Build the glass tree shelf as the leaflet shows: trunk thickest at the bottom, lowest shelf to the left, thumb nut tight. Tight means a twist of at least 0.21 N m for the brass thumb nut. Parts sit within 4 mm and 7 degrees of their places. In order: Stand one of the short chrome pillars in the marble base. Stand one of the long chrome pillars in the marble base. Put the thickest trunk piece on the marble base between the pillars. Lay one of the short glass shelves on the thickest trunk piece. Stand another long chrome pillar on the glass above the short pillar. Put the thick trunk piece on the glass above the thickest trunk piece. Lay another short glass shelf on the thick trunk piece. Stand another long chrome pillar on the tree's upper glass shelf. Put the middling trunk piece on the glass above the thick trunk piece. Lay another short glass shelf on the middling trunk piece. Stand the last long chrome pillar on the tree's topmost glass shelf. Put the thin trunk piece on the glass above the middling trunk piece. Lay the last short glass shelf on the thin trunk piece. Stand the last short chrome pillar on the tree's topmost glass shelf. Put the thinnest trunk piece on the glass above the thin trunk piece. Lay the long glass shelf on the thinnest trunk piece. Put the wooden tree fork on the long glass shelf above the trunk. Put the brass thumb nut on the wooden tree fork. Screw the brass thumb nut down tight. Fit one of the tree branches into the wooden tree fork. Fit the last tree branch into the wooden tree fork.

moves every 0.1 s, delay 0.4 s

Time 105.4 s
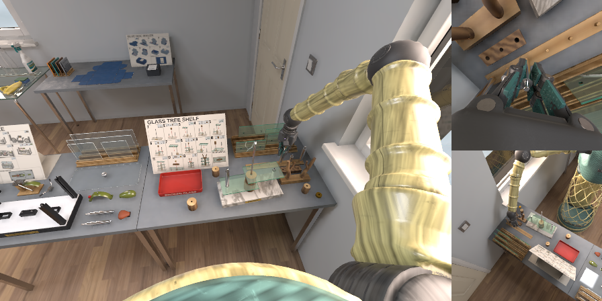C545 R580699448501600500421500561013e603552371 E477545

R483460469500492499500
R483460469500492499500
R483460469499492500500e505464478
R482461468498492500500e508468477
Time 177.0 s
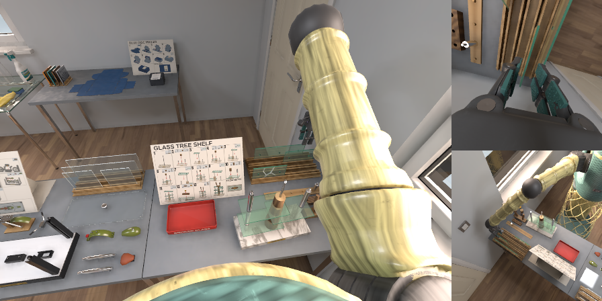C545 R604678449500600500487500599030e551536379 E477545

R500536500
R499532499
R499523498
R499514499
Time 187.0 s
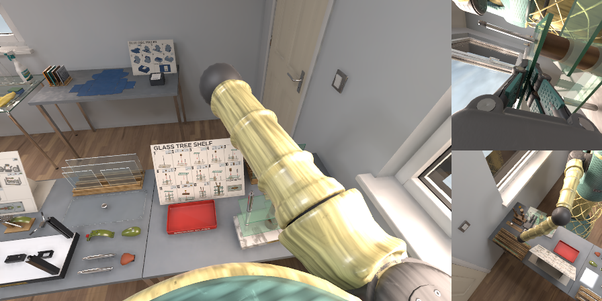C545 R563664366522500402500600500005e498565374 E477545

hold
hold
hold
R498499507
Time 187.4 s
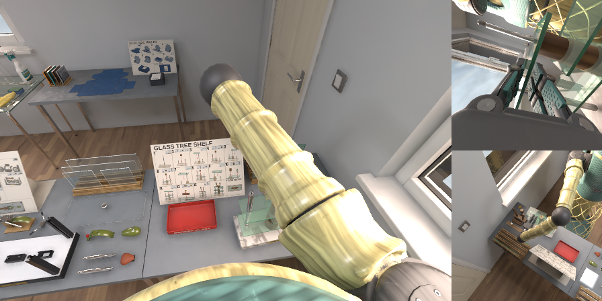C545 R563664366522500402500600500024e498566374 E477545

R495499520
R495501532502500501500
R497503541505501501500
R503506540510501501500
R511510530515501502500
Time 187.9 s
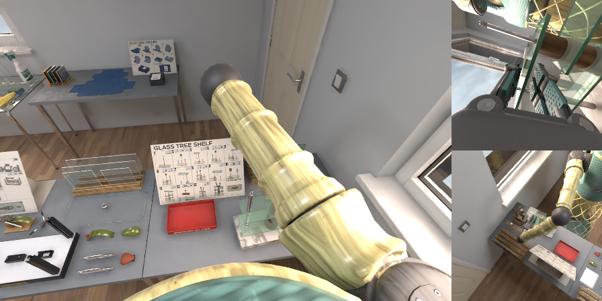C545 R562664368522500402500600500024e498566375 E477545

R516511522518501503500
R517512520519501504500
R517512520519500504500
R517512520519500503500
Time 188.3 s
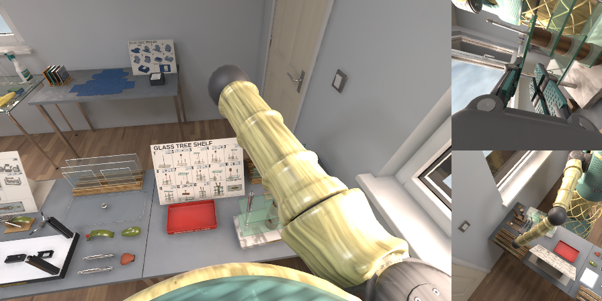C545 R562666384521511403498599511024e503567376 E477545

R517512521519501503503
R517511521519501503500
R517511520519500503500
R517511520519500503500
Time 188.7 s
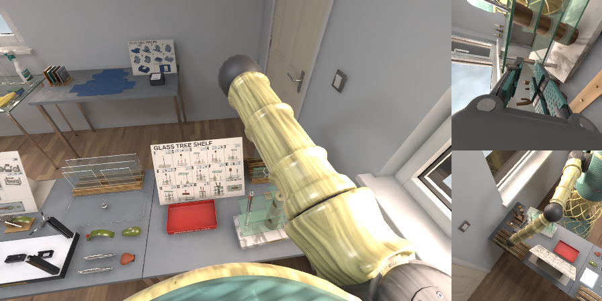C545 R569671393519537409493593537024e510562379 E477545

R517511521519501503505
R516512521519501503500
R516512521519501503503
R516511521518500503500
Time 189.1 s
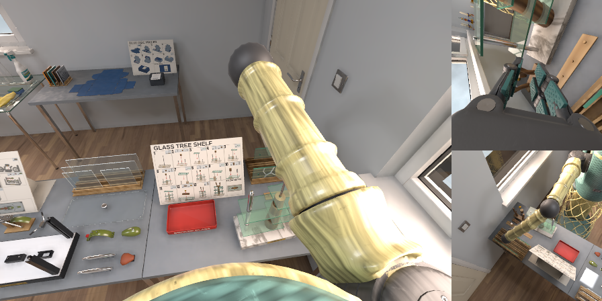C545 R577677402516561423490579560027e517555380 E477545

R517510521519500503500e519487501
R517511521519500504500
R517511521519501503500
R516511521519501503500
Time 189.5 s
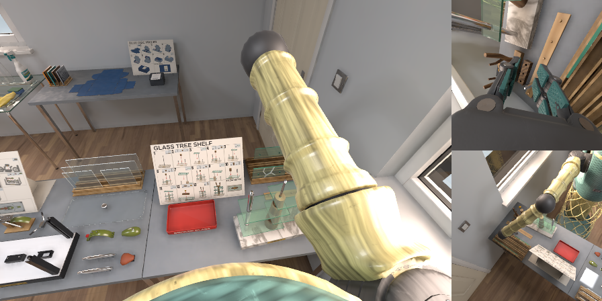C545 R584682412511580442488560579035e525549380 E477545

R516511521519501503500
R516511521519500503500
R516510519518500503500
R513508517516501503500
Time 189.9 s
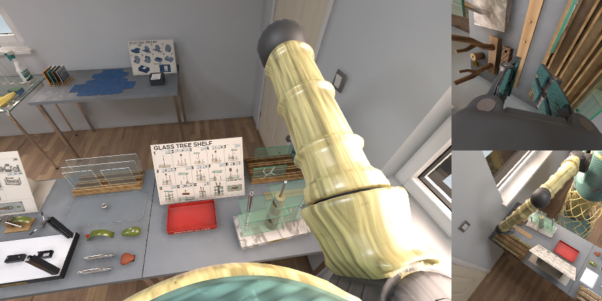C545 R592687421507593465486536592035e534543380 E477545

R510505513512501502500
R505503507507500501500
R501502503504499501500
hold
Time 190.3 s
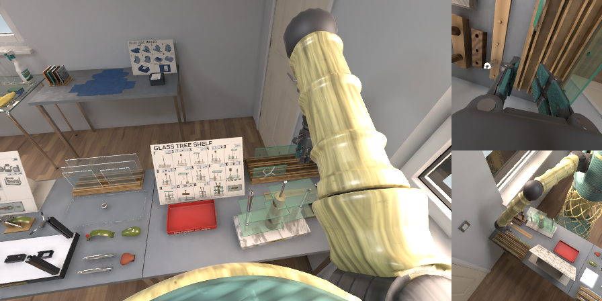C545 R599691430502600490486510599035e549538380 E477545

hold
hold
B496500500
B485500500
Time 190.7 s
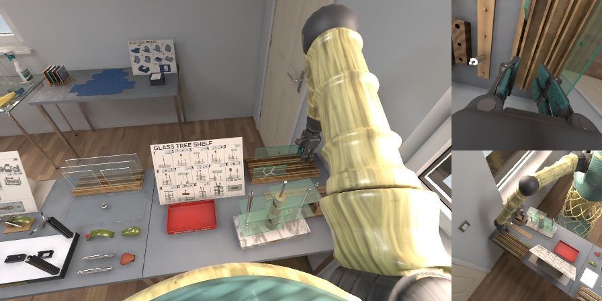C545 R601693433500600500486500599035e559536379 E477545

B470500500
B456500501
B448500501
R500496497 B447500500
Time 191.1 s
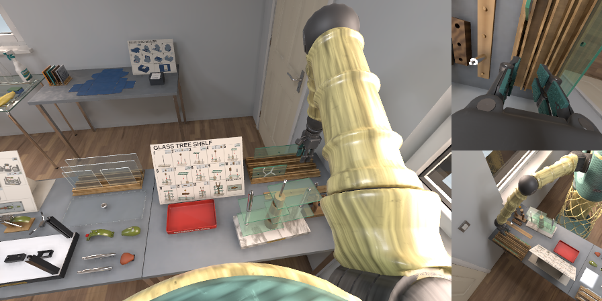C545 R601693433500600500486500599035e560536378 E477545

B452500500
B463500501
B478500500
hold
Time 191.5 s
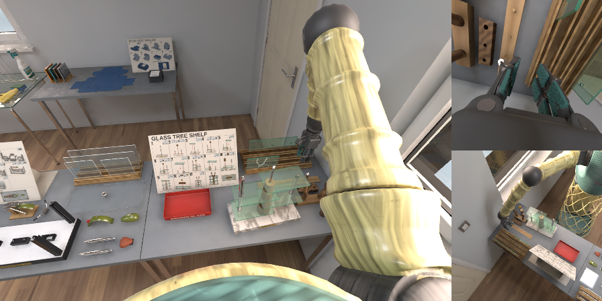C545 R601693434500600500486500599035e558536382 E477545

hold
hold
hold
hold
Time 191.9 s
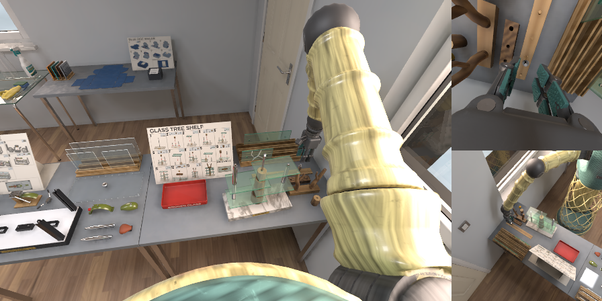C545 R601693434500600501486499599035e559536380 E477545

hold
hold
hold
hold
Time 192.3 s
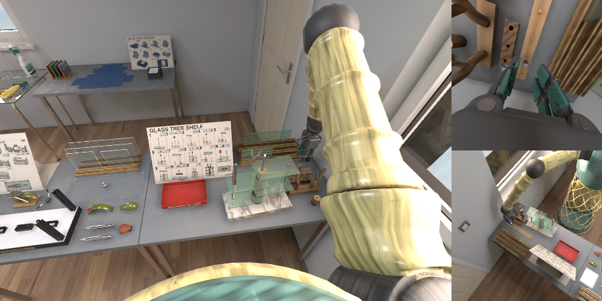C545 R601693433500600500486500599035e559536379 E477545

hold
hold
hold
hold
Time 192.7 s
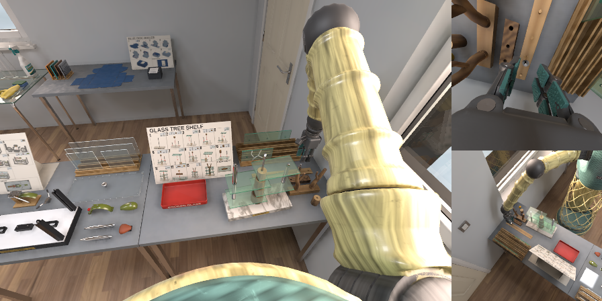C545 R601693433500600500486500599035e559536378 E477545

hold
R500511499
R499524498
R500532498
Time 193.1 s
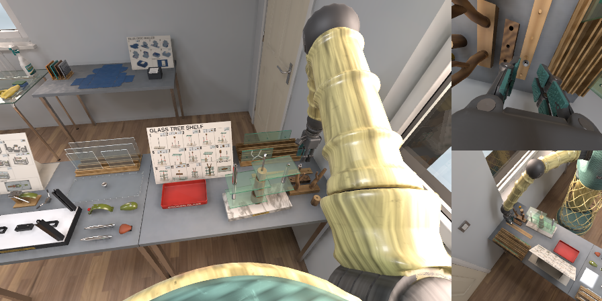C545 R601693433500600500486500599035e559536379 E477545

R500533500
R500531499
R499527499
R499518499
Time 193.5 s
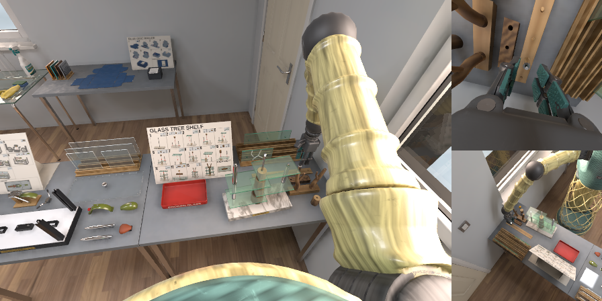C545 R601700433500600500486500599035e560540380 E477545

R499511499
hold
hold
hold
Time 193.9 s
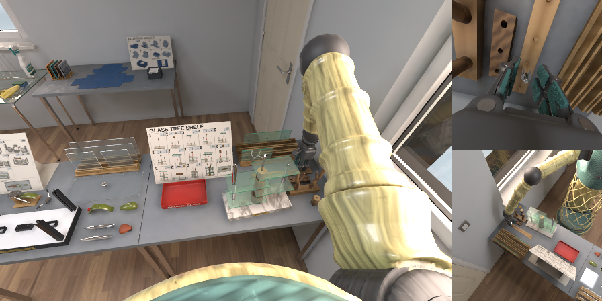C545 R601713433500600500486500599035e562551382 E477545

R499499500500500500465
hold
hold
hold
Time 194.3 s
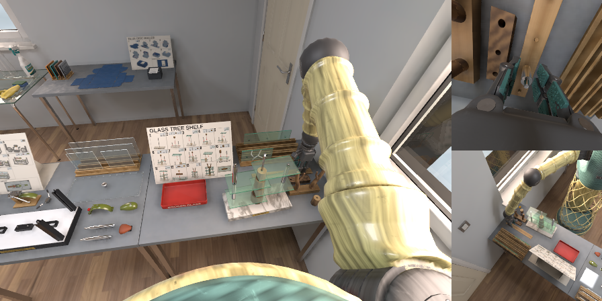C545 R601715433500600500486500599035e563554383 E477545

hold
hold
R500486499
R499471498
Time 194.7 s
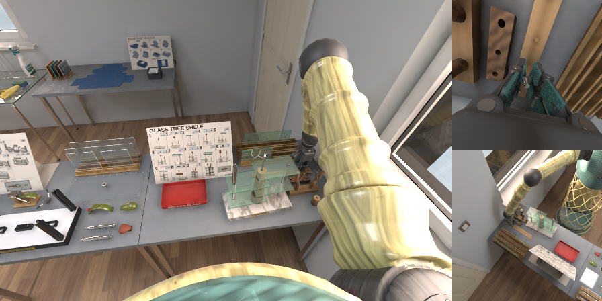C545 R601715433500600500486500599013e563554383 E477545

R494457494500499500500
R489451487500497499500
R484451482500494498500
R481453478499493499500
R481455476499492499500
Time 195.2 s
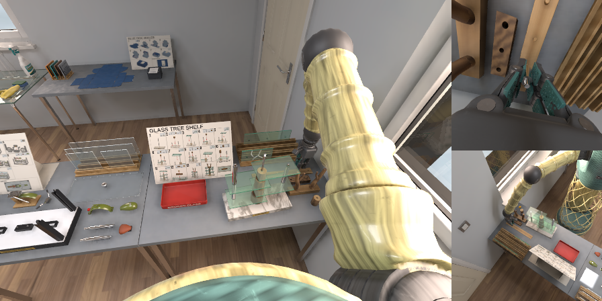C545 R601707432500600500486500599013e563548381 E477545

R482455475499490499500
R484454474500489499500
R485454474500488500500
R486454473500487501500
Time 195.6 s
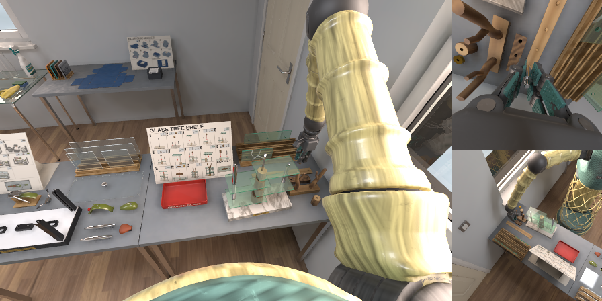C545 R595686425502600501477499597013e558527375 E477545

R487454473500486501500
R484456472500486500500
R480459471499487500500
R475464471498488500500e482467469
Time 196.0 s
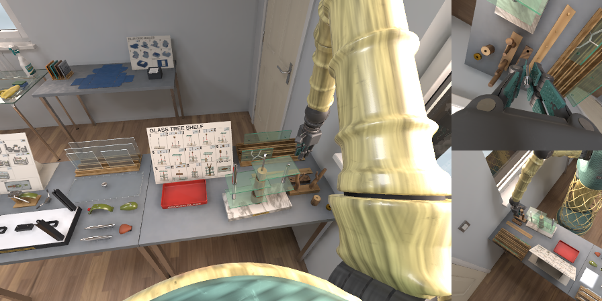C545 R588667414502600503461498592013e555506365 E477545

R473469473498489500500e478472471
R474475476498490500500
R478481480498492500500
R483491486498494500500
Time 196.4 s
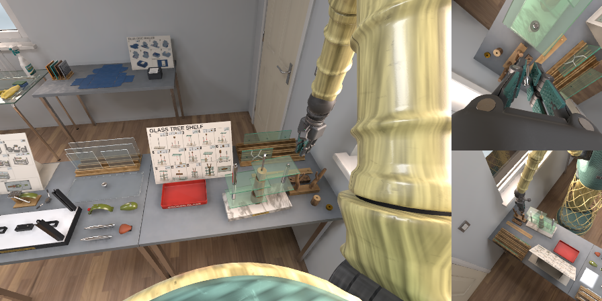C545 R581649402501600504444498583013e554487350 E477545

R487501491
R492505496499498500500
R497505499
hold
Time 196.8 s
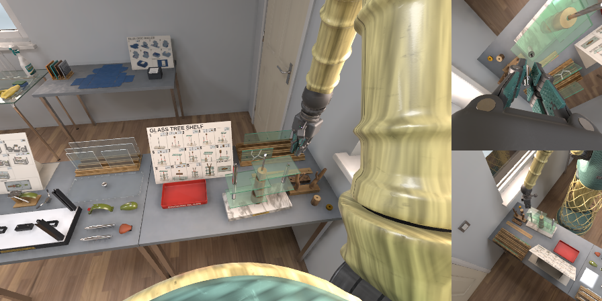C545 R571639393501600502434499575013e546477339 E477545

hold
hold
hold
hold
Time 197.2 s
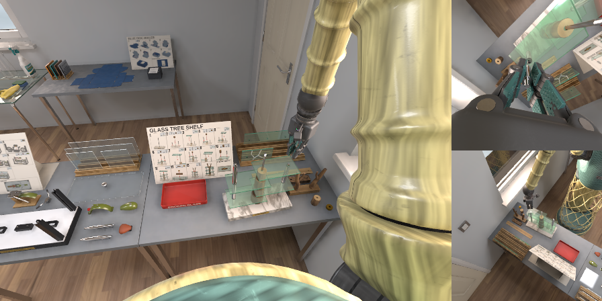C545 R568641391501600500432500573013e544476338 E477545

hold
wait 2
R497510501500500501500
R495520501
R496524502
